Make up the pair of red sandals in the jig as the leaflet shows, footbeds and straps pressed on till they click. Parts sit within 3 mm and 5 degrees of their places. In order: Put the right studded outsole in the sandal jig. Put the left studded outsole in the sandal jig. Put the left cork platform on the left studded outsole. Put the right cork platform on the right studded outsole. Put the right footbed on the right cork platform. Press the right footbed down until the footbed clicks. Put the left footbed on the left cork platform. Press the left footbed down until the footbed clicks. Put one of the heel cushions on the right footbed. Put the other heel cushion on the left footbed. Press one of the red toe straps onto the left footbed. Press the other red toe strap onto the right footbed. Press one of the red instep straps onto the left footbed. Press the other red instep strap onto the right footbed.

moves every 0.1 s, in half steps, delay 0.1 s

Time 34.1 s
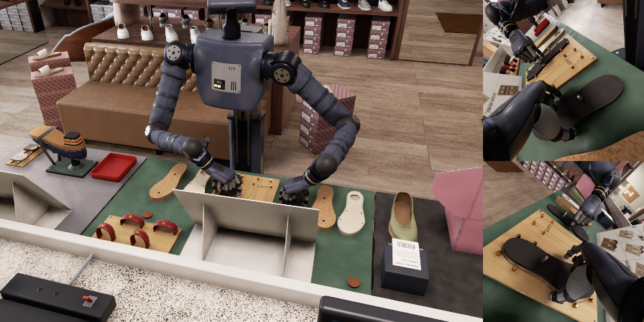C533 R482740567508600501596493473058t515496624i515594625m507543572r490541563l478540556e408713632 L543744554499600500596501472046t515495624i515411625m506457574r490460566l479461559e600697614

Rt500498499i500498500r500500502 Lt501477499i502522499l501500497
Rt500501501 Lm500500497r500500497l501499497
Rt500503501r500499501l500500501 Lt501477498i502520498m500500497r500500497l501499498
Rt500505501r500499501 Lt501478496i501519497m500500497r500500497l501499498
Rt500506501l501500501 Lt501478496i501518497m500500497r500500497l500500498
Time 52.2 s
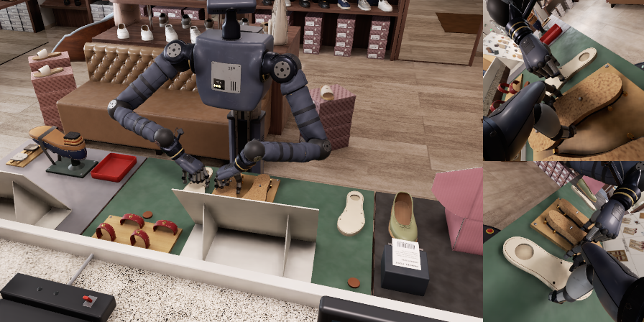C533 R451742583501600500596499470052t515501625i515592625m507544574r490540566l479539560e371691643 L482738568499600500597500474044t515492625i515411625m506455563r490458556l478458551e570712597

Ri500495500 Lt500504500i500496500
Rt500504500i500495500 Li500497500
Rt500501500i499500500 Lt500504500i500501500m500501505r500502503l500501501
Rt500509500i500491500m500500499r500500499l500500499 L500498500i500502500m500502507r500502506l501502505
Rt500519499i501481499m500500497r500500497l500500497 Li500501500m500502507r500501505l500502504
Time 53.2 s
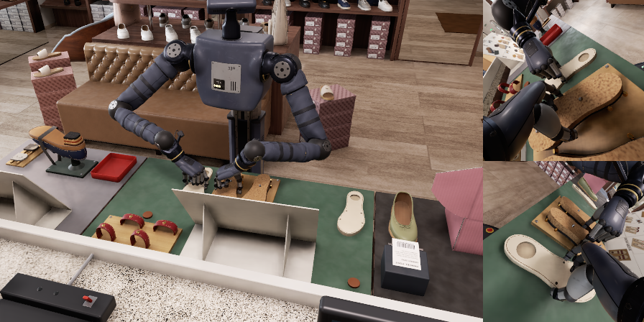C533 R451743583501600500596499470043t515507624i516586625m507544569r490540561l479540555e371691643 L482738568499600500597501474051t515498625i515408625m506456574r490459564l479461559e570712597

R500478500m500500497r500500497l500500498 L500476500t500506500i500494500r500500502e494502496
R500456500 L506454498r500500502
R502430500m500500497r500501498l500501498 L535446493
R510414495 L567452483
R538430481 L592472477
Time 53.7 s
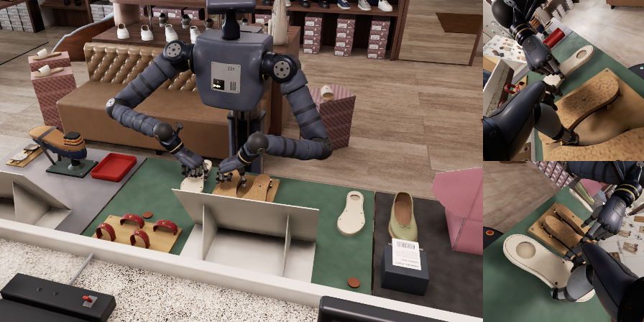C533 R451730583501600499595499470043t515507624i516586625m507544564r490540558l479540552e369687640 L490728566499600500597500474060t515504625i515402625m506456574r490460566l478461559e575708595

R569460467500498500500m500501498r499501499l500501499 L602494474e576464526
R585484456 L606504472e574462534
R590498455 L609504470e570458535
R588504454500498498500r500501499 L606502472
R581506458 L606504474
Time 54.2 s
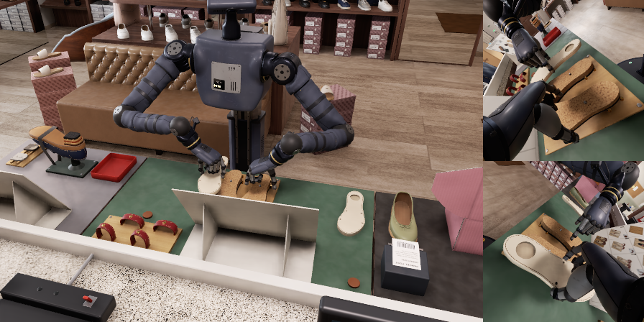C533 R473725572501600500596499472043t515507624i516586625m507545563r490541557l478541551e385690621 L518727559499600500597501474060t515504625i515402625m506456574r490460566l478461559e595697603

R558516472 L606504474
R531528486 L606504472500502500500
R510522495498500500500 L604502472e528472522
L604502474
L604504474
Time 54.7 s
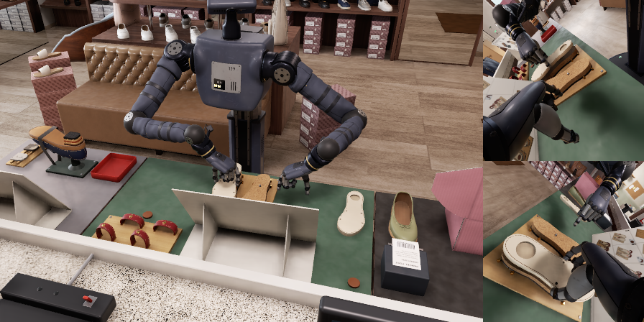C533 R481729567501600500596499472043t515507624i516586625m507545563r490542556l478541551e393692617 L547728552498600500596502473060t515504625i515402625m506456574r490460566l478461559e605688611

L606504472
L606504472
L606502472
L606502472
L606506474
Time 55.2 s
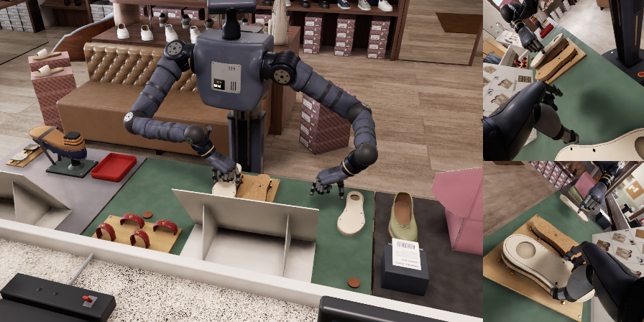C533 R481729568501600499596499472043t515507624i516586625m507545563r490542556l478541551e392692617 L576729544498600500596502473060t515504625i515402625m506456574r490460566l478461559e609682611

Rt503528497i501473496r500501499l500501500 L600516473
L590528477
L557540486502502498500
L523546494
L502532498500500498500
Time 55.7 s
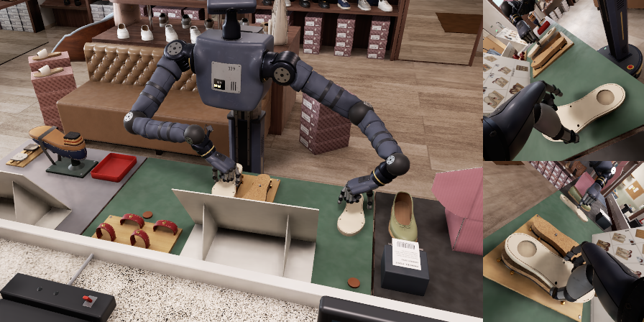C533 R482729568501600499596499472043t517507625i515586625m507545563r490543556l478542551e392692617 L595737540498600501596502472060t515504625i515402625m506456574r490460566l478461559e608680605

hold
hold
hold
R504504502498496502500t500528496 L500500500
R506510502496492504500
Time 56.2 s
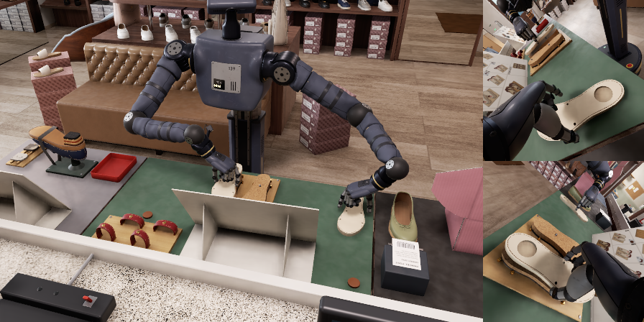C533 R482730568501600499596499473043t517507625i515586625m507545563r490543556l478542551e393692617 L595738540498600500596502473060t515504625i515402625m506456574r490460566l478461559e607681605

R504514502
R502514500
R498512500
R496508502
hold
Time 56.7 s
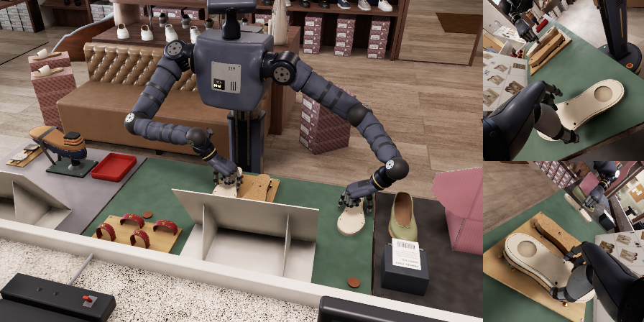C533 R482733568500600498597500476043t516507624i515586625m507545563r490543556l478542551e393693617 L595738540498600500596502473060t515504625i515402625m506456574r490460566l478461559e607681605

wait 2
Rt500514499i502486499
R498498500t499500500i500499500
Rt500498500i500501500
R500494500t500497500i499502500
R502480498t501497500i500503500
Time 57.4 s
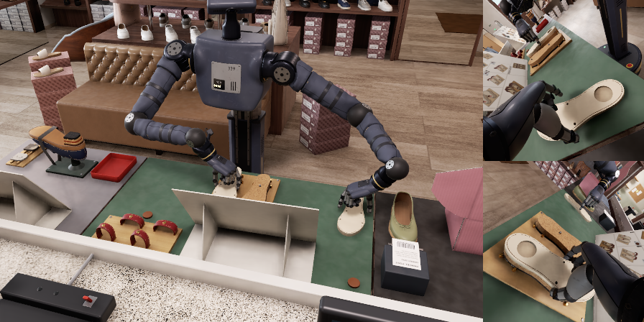C533 R482733568500600498597500476046t516505624i515589625m507545563r490543556l478542551e393693617 L595738540498600500596502473060t515504625i515402625m506456574r490460566l478461559e607681605

R508466495500500498500t500493500i500507500m500499503r500499502l500499501
R532470478501502492500m500499506r500497503l501498505
R553484464501504488500t499496500i500503500r500498506l500499503e538498473
R549500466501504488500m500500506r500499504l501498505
R532512478501504492500m500500506l500499504
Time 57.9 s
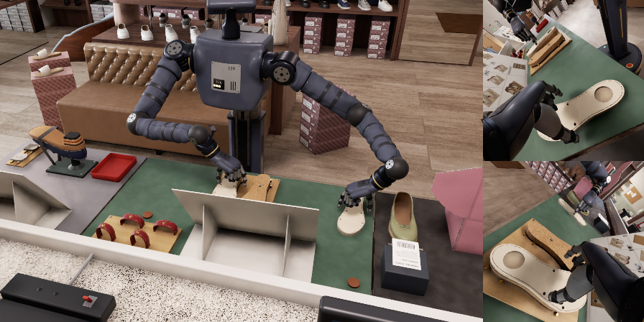C533 R490727563506600498596494474056t515498624i514595625m507544568r490540560l478541555e400692612 L595738540498600500596502473060t515504625i515402625m506456574r490460566l478461559e607681605

R515522491r500500502
R502526498r500500502l500500502
R498530502498500500500r500500502
R496540502r500500502l501500501
R496540502r500500502
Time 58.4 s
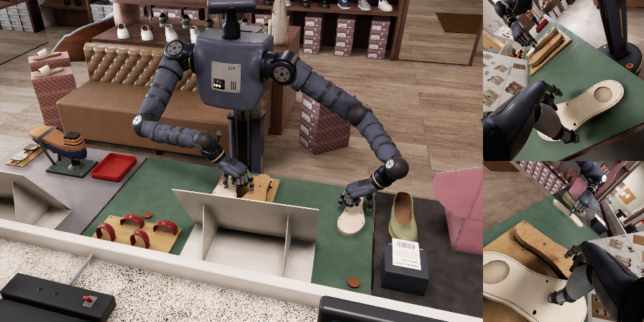C533 R493730561507600497596492473058t515496624i514595625m507544574r490540564l478539559e402693611 L595738540498600500596502473060t515504625i515402625m506456574r490460566l478461559e607681605

R492534501t500503501r500500502
R490516501t501505501
R490494501
R492474499t501504501
R498460500t500501500
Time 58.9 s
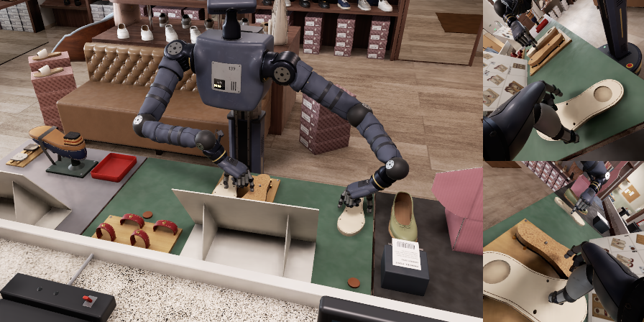C533 R493729561506600498596494472055t515499625i514595625m507544574r490540566l479539559e402692611 L595739539498600500596502473060t515504625i515402625m506456574r490460566l478461559e607681605

R500470502t500499500
hold
hold
Rt500499500
R500500500 L500502500t500496500i500504500
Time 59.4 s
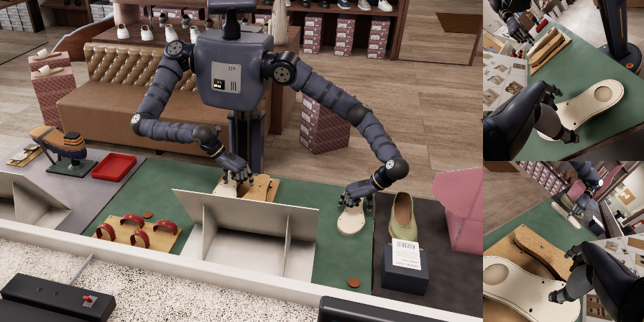C533 R493724561508600498596492472056t515499625i514595625m507544574r490540566l479539559e401691611 L595738540498600500596502473060t515504625i515402625m506456574r490460566l478461559e607681605

L500510500i500505500
L500520498t500496500i500505500
L500524498500500498500t500496500i500504500
L500522498t500496500i500505500
Lt500496500i500505500
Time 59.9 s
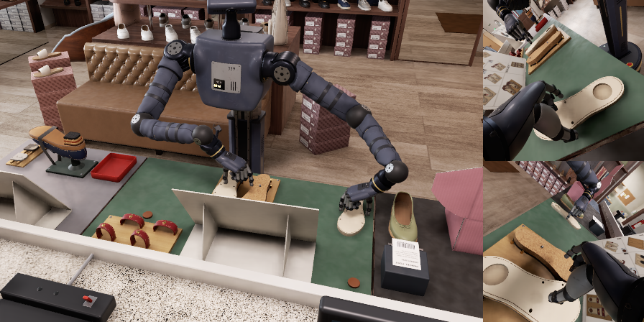C533 R493724561508600498596492472056t515498625i514595625m507544574r490540566l479539559e401691611 L595742539499600501596501473050t515498625i515409626m506456574r490460566l478461559e606683604

L498504500t500496500i500504500
Lt500496500i500505500
Lt500497500i500504500
Lt500487500i500513500m500500498r500500498l501500498
Lt501477499i502523498m500500497r500500497
Lt501473498i502526497m500500497r500500497l501500497
Lt501472497i502527496m500500497r500500497
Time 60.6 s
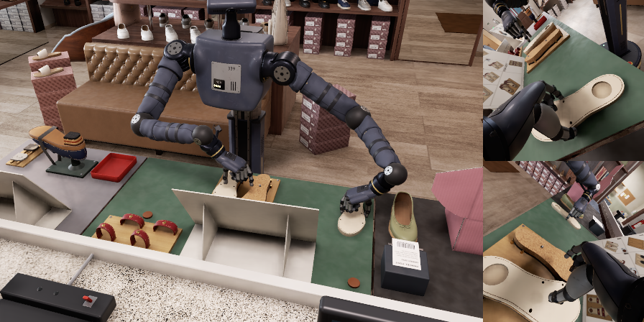C533 R493724561508600498596492473056t515498625i514595625m507544574r490540566l479539559e401691611 L595743539499600500596501473043t515494625i516415626m506456572r490460564l479461558e606683604

Lm500500497r500500497l500500498
Lm500500497r500500497l500500498
Lm500500497r500500497l500500498
Rt500499500i500502500
Rt500496500i501505500 Lm500500497r500499497l500499498
Rt500492499i501508499
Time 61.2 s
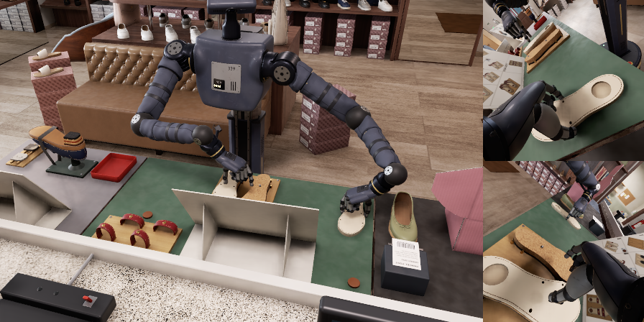C533 R493724561508600498596492473058t515497625i514597625m507544574r490540566l479539559e401691611 L595744539499600500596501473043t515494625i515415625m506456567r490460559l479460554e606683604

Rt500492499i500507499 Lm500500497l500499498
Rt500494499i500505499
Lm500499498r499499499l500499499
hold
hold
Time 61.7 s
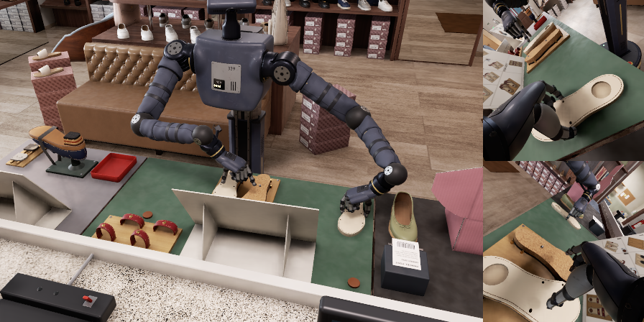C533 R493724561508600498596492473072t515488623i515606624m507544574r490540566l479539559e401691611 L595744539499600500596501473043t515494625i515415626m506455563r490458556l478458551e606683604

R476500496498500500500t500509501i500496501 L500476500t502473497r500498499
R451502490496500502500t500516501i500488502 L500448500
R423504484494500504500t500515498i500483498 L494418504
R405504479492500505500t500512492i500486495 L479406506
R395504478490500505500t501513484i500488486 L445432514e515482517
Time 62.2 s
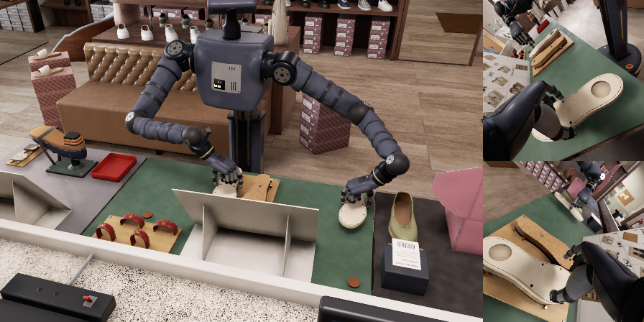C533 R478725557506600493596493473044t515506621i515587622m507544574r490540566l479539559e392690615 L593728539499600500596501473043t516494625i515415625m506455562r490457556l478458551e609678606

R395506478490500505500t501510491i500493494 L412468522
R395508476491500507500t500507500i501491497m500500499r500500498l500500499 L396492526
R395506476491500507500t500501497i501497493m500500501r500500501l500499500 L394500526
R395506476492500505500t499503496i500498498m500499500r499500500l500499500 L392502526
R395506478490500505500t500508494i500494499m500500497r500501498l500500498 L392502526
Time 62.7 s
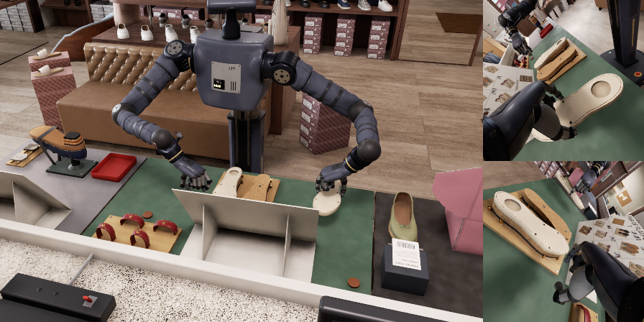C533 R449727550501599484596495473028t516517610i516577611m507544574r490540566l479539559e378686625 L567724546500600501596500473043t516494625i515415625m506455562r490457556l478458551e609682610

R395506478489500507500t499498500i499502499m499500500r500501500l500501500 L392502526
R395506476491502507500t500501501i501496496m500500499r500500499l501501499e468482526 L392502526
R395506476492502505500t500495499i500504496m500500502r500500502l501500502e472482524 L392504526
R397508476490500505500e478488522 L392504526
R407526481492500505500r500500501 L392502526
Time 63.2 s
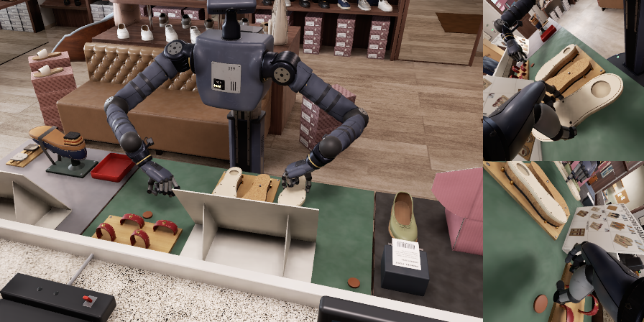C533 R421728543495597475596498473028t515517608i516577608m506544574r490541566l479539560e370682632 L538725553500600501596500473043t516494625i515415625m506455562r490457556l478458551e603688606

R425546484494500506500 L390502526
R457554491 L392502524
R484550497 L398504522
R498530500 L427516517
R502510500 L459526511
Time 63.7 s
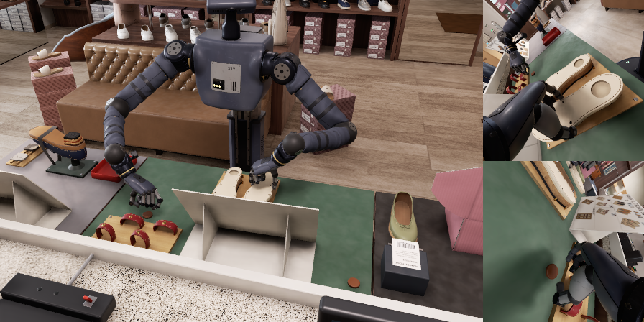C533 R410740541493596472596499473030t516516607i516578608m506544574r490541566l479539560e372686634 L511727559500600501596500473043t516494625i515415625m506455562r490457556l478458551e591698598

L486520505
hold
hold
hold
L498504502498502502500
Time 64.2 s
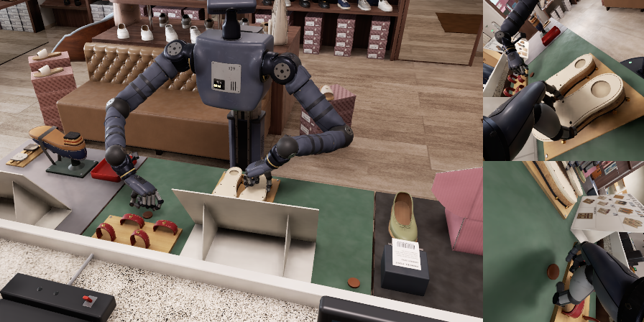C533 R410740541493596472596499473030t516516607i516578608m506544574r490541566l479539560e372686634 L509730560499600500596501473043t516494625i515415625m506455562r490457556l478458551e590700599

L498510504496504502500
L500514504
L500514502498502500500
L500512500
L500508500
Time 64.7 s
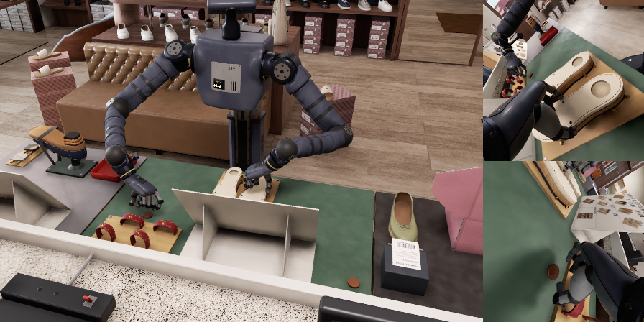C533 R410740541493596472596499473030t516516607i516578608m506544574r490541566l479539560e372686634 L509733560499600498596501471043t516494625i515415625m506455562r490457556l478458551e590700600

Lt500473497
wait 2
Lt500486499i501514499
L500500500t501500500i501500500
Lt500501500i500499500
L500496500t500502500i500498500
L498480500t500503500i500497500
L490466499t500507500i500492500m500501503r500501502l500501501
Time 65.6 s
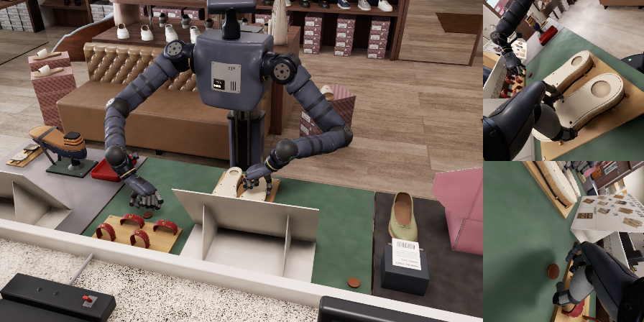C533 R410740541493596472596499473030t516516607i516578608m506544574r490541566l479539560e372686634 L509732560499600498596501471047t516497624i515412625m506455562r490457556l478458551e590700600

L462470499504498506500m500501507r500504504l500500503
L436484497507498511500t500502500m500501508r500501505l500501503
L440500498505498510500t499499500m500500506r500501503l501503504
L460512497504498506500m500500505r500499504l501502504
L482520501502500504500l501501503
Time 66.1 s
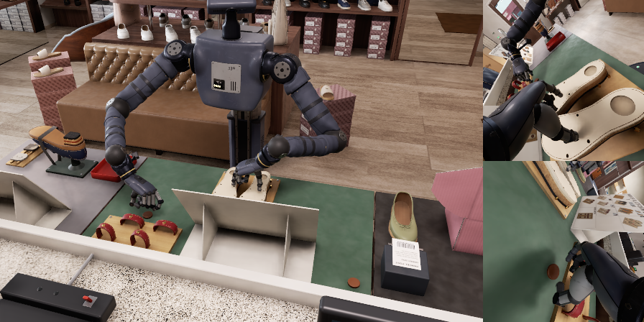C533 R410740541493596472596499473030t516516607i516578608m506544574r490541566l479539560e372686634 L497728560493600502596508472055t515501625i515405625m506456571r490459561l478461556e582704595

L496526500r500499503
L502532502m500500501r500500502l500500502
L504540500
R500502496500500500500 L504540498r500501501
L506534496t502497501r500501501
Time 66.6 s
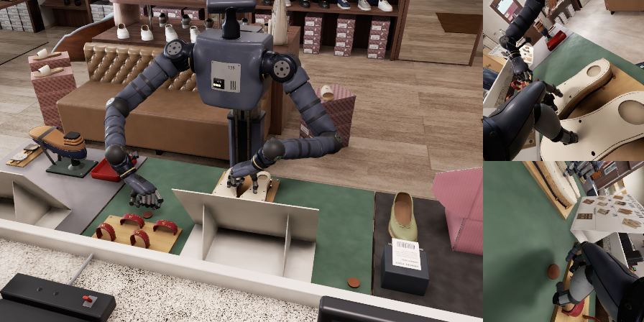C533 R410740542493596472596499473030t516516607i516578608m506544574r490541566l479539560e372686634 L495730560494600500596506472058t514505624i515405625m506456574r490459565l478461559e581705595

L508516497t502496501
L508494497t502495501e503506510
R502500496 L506474498
L502460502
L500470504t500501500
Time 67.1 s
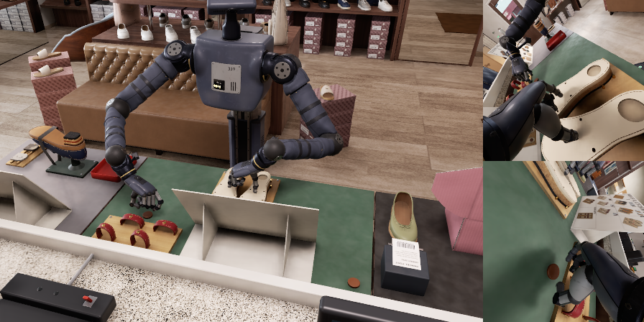C533 R410740541493596472596499473030t516516607i516578608m506544574r490541566l479539560e372686634 L496727559493600502596508472054t516500625i515405625m506456574r490460566l478461559e581704594

hold
Lt499501500
L500500498t499501500
R500504500t501502499i501497500
R500516500t501504499i501496500
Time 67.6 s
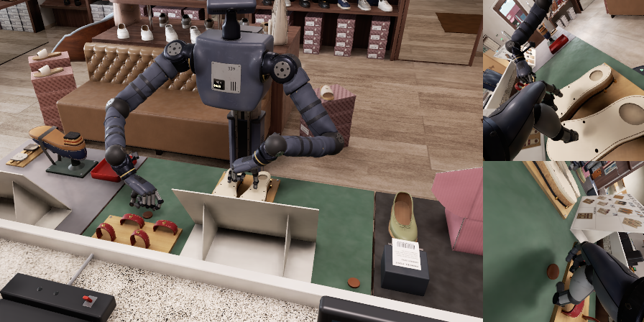C533 R410740541493596472596499473030t516516607i516578608m506544574r490541566l479539560e372686634 L496725559491600502596509472056t515502625i515405625m506456574r490460566l478461559e581704594

R500530500t501504499i501495500
R500536500t500505500i500495500
R498534500i500495500
R500520500i500495500
R500508500i501495500
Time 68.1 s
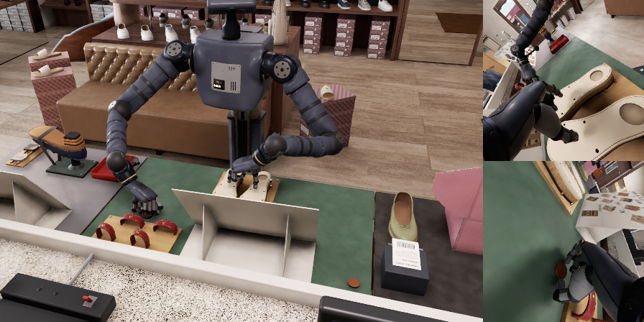C533 R410748541493596472596499473020t516522607i517570608m506544574r490541566l479539560e374689634 L496724559491600502596509472056t515502625i515405625m506456574r490460566l478461559e581704594

Rt500498499i500499499
Rt500501499i500498498m500500499r500500498l500500498
Rt501504499i501496498m500500497r500500497l500500497
Rr500500497
Rt501505499i501494499m500500497r500500497l501500497
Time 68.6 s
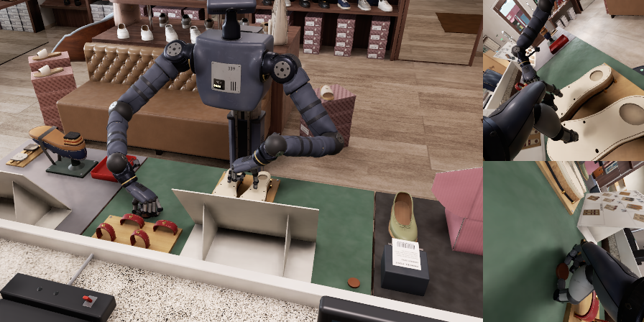C533 R410748541493596472596499473018t516523606i517568607m506544572r490541564l479539558e374689634 L496724560491600502596509472056t515502625i515405625m506456574r490460566l478461559e581704594

Rm500500497r500500497
Rm500500497r500500497l501501498
Rm500500497r500500497l500500498 Lt500501500i500498500
Lt500504500i500495500
Rm500500497r500501497l500500498 Lt500507499i500492499
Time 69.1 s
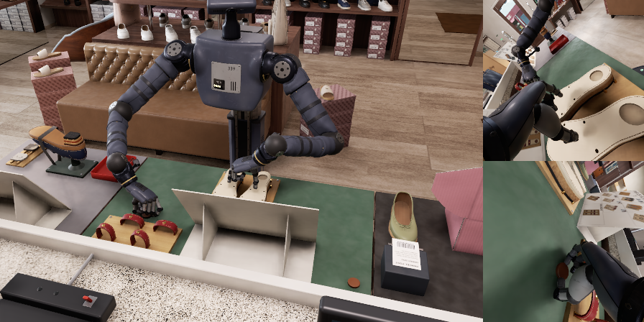C533 R410748541493596472596499473018t517523607i517568608m506544567r490540560l479540554e374689634 L496724560491600502596509472058t515503625i515403625m506456574r490460566l478461559e581704594

Lt500508498i500493498
Rm500500497l500501498 Lt500506499
hold
Rm500501498r499501499l500501499
hold
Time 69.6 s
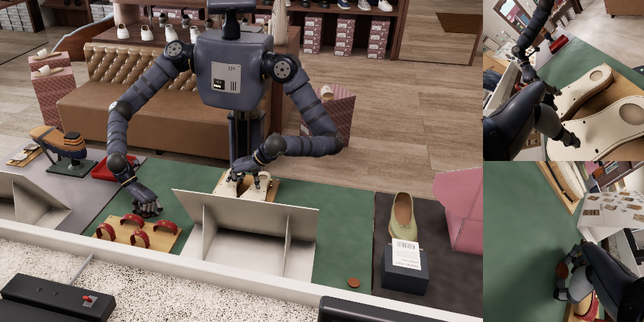C533 R410748541493596472596499473018t517523607i517568608m506545563r490542557l478541551e374689634 L496724560491600502596509472069t515512623i515399625m506456574r490460566l478461559e581704594

hold
Rr500501499l500501500
R500498500 L504500498t500492501i500503500
R500480500 L519502489498496500500t500485501i500511500
R500456500 L540502477496490500500t500485499
R504426500e478468500 L563502463492486501500t500488494i500506498
R510412505e474462502 L580504454490484501500t501488486i500508487
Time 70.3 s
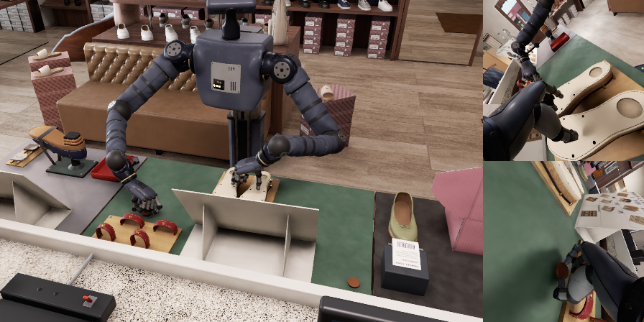C533 R410742541493596472596499473018t517524607i517568608m506545563r490543556l478542551e371685634 L502725556491600500597508476047t515496623i515410626m506456574r490460566l478461559e587701597

R536428523 L588506450488482501500t501490488i500511487
R563458539 L590506449488480499500t500494500i500506497m500500499r500500499l501500499
R583482548 L590504449490480499500t500501499i500499497m500500501r500500501l501500500
R586494553 L590506447488480499500t498500495i500500493m500500501r500500501e528482530
R588500555 L588506446488480497500t500500492i500500492l500500501e522488528
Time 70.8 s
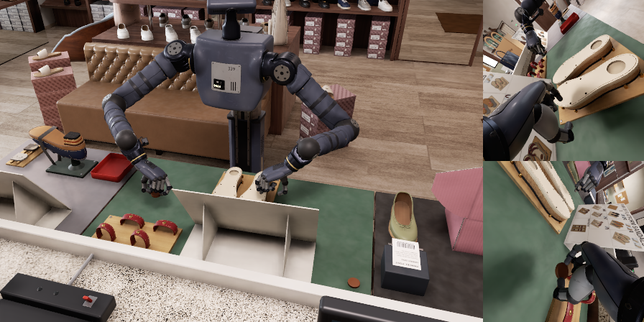C533 R424728550493596472596499473018t517524607i517568608m506545563r490543556l478542551e368683637 L526726542492599488599508493032t516486614i515420615m506457574r490460566l479461559e599695606

R588500553 L588506448488482497500i501502495
R590500553500500498500 L588504448488482497500m500500499
R588500553 L588506448488480497500i500501499
R588502555 L588506448490480497500
R588500553 L586506446490480495500
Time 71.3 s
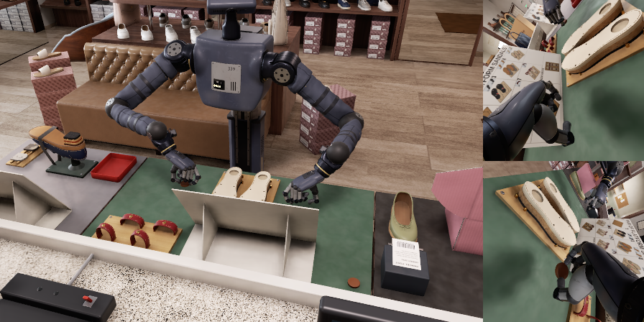C533 R448728564493596472596499473018t517524607i517568608m506545563r490543556l478542551e372689637 L550728527496597476599506510030t516485607i516422607m506456574r490460566l479461560e603692611

R588500553 L584506444488480495500
R588500553 L583506442488480495500
R588500555 L575506433488480495500
R586500553 L566508425488478493500
R586500553 L549510413488478493500
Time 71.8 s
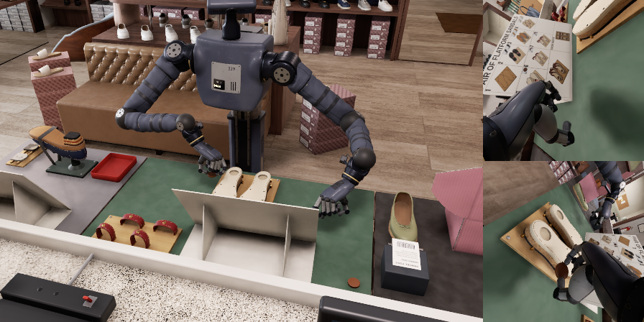C533 R472728579493596472596499473018t517524607i517568608m506545563r490543556l478542551e384699632 L573729510505594467596505528030t516485607i516422607m506456574r490460566l479461560e602691606

R580502550 L533512406486478493500
R558514534 L517512401486478493500
R533524520 L504512398489478491500
R511518509 L492510395491480491500
L486510397491480491500
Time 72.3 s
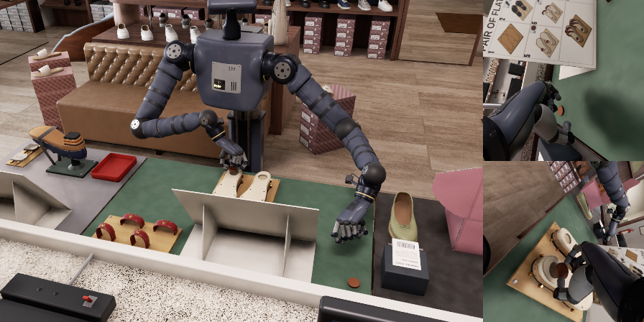C533 R488731589493596472596499473018t517524607i517568608m506545563r490543556l478542551e395706631 L580733484519590461588502547030t516485607i516422607m506456574r490460566l479461560e590691588

R498502500 L486512397489480491500
L487516403488482493500
R500500500 L491524433492488495500
L493532465496494496500
L495522488
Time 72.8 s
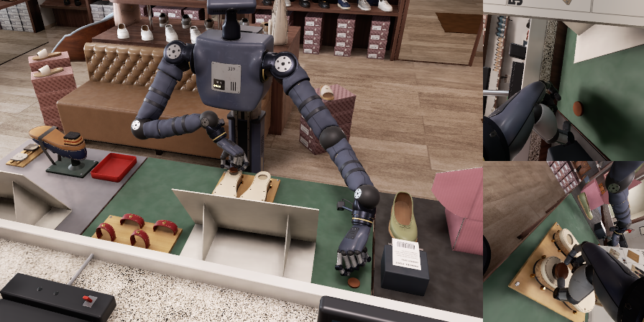C533 R488732588493596472596499473018t517524607i517568608m506545563r490543556l478542551e395706631 L578738461529586459581501559030t516485607i516422607m506456574r490460566l479461560e574687570

L498506498
hold
hold
R500502498
hold
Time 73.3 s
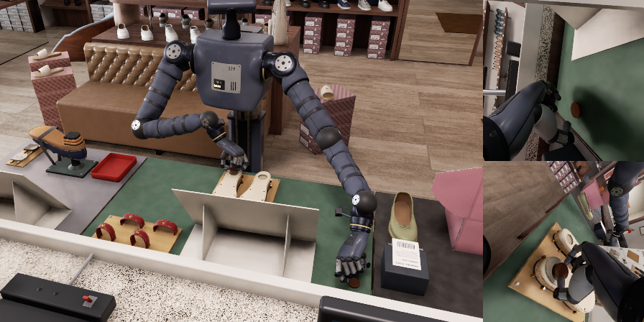C533 R488732588493596472596499473018t517524607i517568608m506545563r490543556l478542551e395706631 L578740461530586458580501559030t516485607i516422607m506456574r490460566l479461560e573687570

R500506498
R500510500
R500512500
R500512500
R500508500
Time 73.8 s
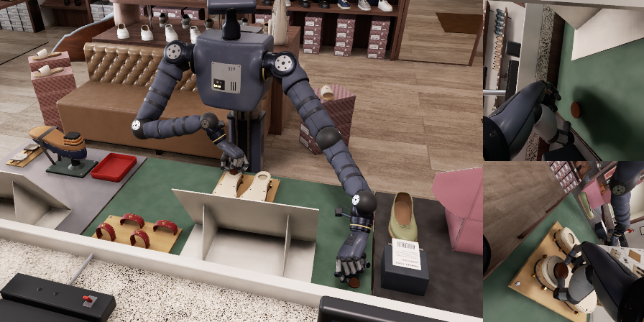C533 R488734588493596472596499473018t517524607i517568608m506545563r490543556l478542551e395706632 L578740461530586458580501559030t516485607i516422607m506456574r490460566l479461560e573687570

hold
hold
Rt499502499i500497499 L500516500t501495499i501505500
Rt500499500i500499500 L502532502
Rt500498500i500502500 L502536502i501505500
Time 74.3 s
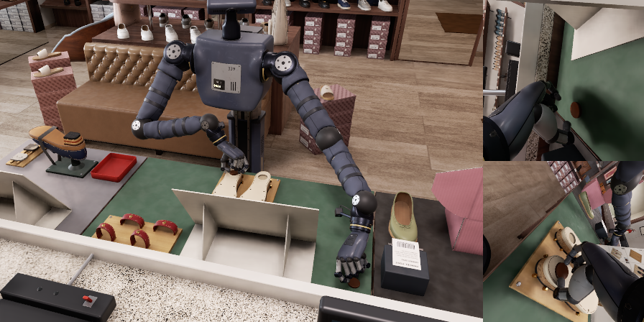C533 R488735588493596472596499473018t517524607i517568608m506545563r490543556l478542551e395706632 L578742461530586458581501559026t516482607i516424608m506456574r490460566l479461560e572687569

Rt500497500i500503500 L502532500t500496500i500505500
Rt500496500i500505500 L500520500t500497500i500505500
Rt499494500i499508500m500499503r500499502l500499501 Li500505500
Rt498494500i499508500m500499507r500497503l500500503 Lt500503500i500500501
Ri499506500m500498507r500498506l500499504 Lt500500499i500502499r500500499l500500499
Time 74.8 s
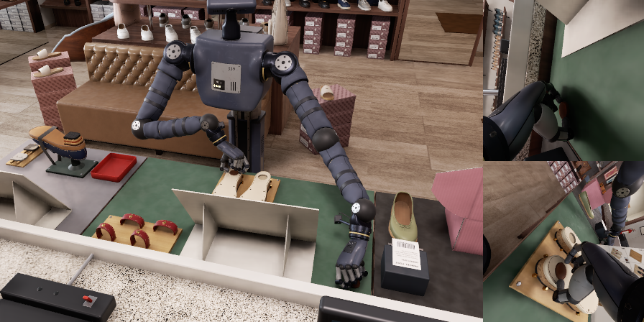C533 R488735588493596472596499473027t516518607i517575607m506544564r490542557l478541552e395706632 L578747461530586458580501559019t516478607i517431608m506457574r490460566l479461560e570687568

Rt500499500i499504500m500500506r500499504l501497504 Lt500497499i501504498m500500497r500500497l500500497
Ri499501500m500500506r500500507l501498506 Lt501495499i501505498l501500497
Rt501503500i500497500m500501503r500500504l501499504 Lt500497500i500503500m500500497r500500497
Rt501505499i501493499m500500499r500501500l501501500 Lt500499500m500500497r500500497l501499497
R500496500t501506500m500500496r500500498l501500498 L500496500m500500497l500499498
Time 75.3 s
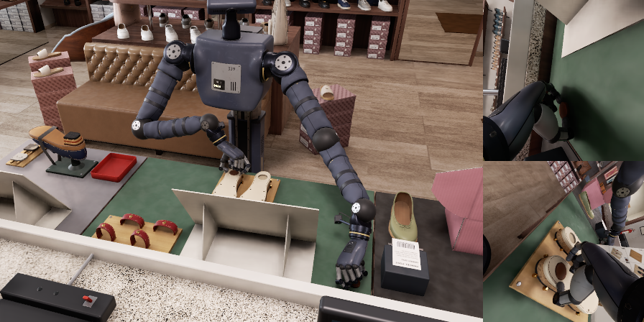C533 R488735588493596472596499473028t516517607i516577607m506544573r490540565l479539559e395706632 L578748461530586458580501559018t517477606i517432608m506456571r490460563l479461557e570687568

R498476498t501500508i499501508m500499498r500500498 L502478504r500499498
R493456491t501487516i498516518m500500502r500500501l500500501 L503458512
R472454468t498476516i499525516m500500504r500500502l500500502 L505452544500510500500
R450464442500502500500t500477509i500517508 L506458579500522500500
R436478423t499487502i501509501r500500502l500500501 L509468599500528502500t500498499i501504498m500500499l500499499
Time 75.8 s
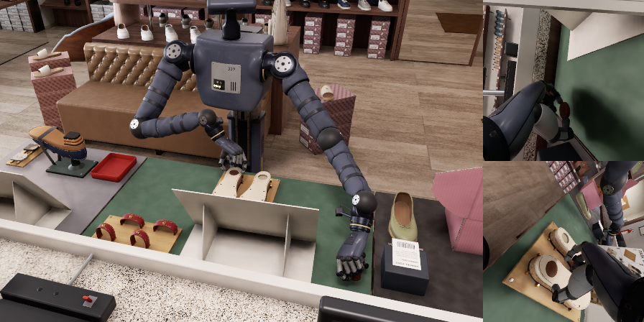C533 R484727583493596472596499473052t516502624i515595625m506543574r490540565l479539559e391701628 L579739467528586457583501555018t517478607i517432608m506456568r490459561l479460555e582692580

R430488417502500500500t499495500l500500501 L508474605500530502500m500499498r500499498
R426492414i500502500 L506476607500532500500t500497499i501505498m500499498l500499498
R426494414 L504478607500532500500m500500497r499499497
R428496416 L496480608502532502500t500496498m500500497l500499498
R428496416502502500500 L486484607502532502500i501506498r500499498
